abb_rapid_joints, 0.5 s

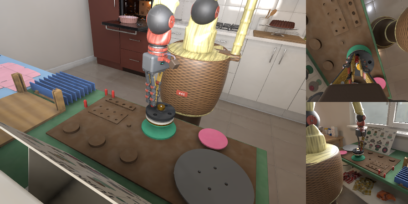R joints 6 6 41 108 0 25 104, 464 -46 136, 0 0 -100, -93 36 0, 12. Torso joints 255. Camera 998 178 483, -78 -33 -53, -43 90 7
MoveAbsJ [6.3,6.1,40.7,107.6,0.4,25.1,104.3], vmax, fine, tool0;
g_MoveTo 11.8;
Set_torso [254.5];

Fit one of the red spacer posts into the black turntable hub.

MoveAbsJ [6.8,5.7,40.9,108.1,0.4,24.9,103.8], vmax, fine, tool0;
g_MoveTo 7.6;
